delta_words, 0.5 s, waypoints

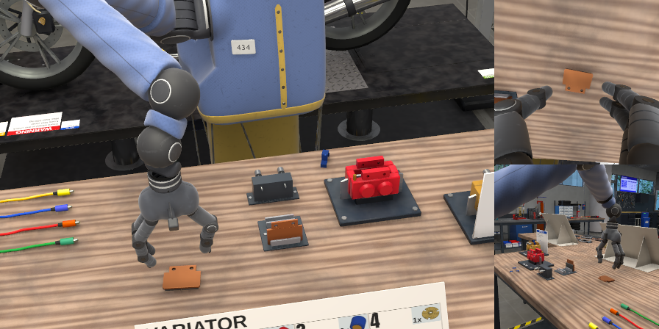R -194 937 1003, 0 100 7, -99 1 -15, 88, tips 0 -55 176, 15 55 178, -15 55 178. Camera 1034, -3 59 81, 100 6 0

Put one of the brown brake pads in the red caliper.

R left 1 down 24 away 8 tipnear 33 ccw 1 tipright 1 close 1t500499500i500500499m500498500
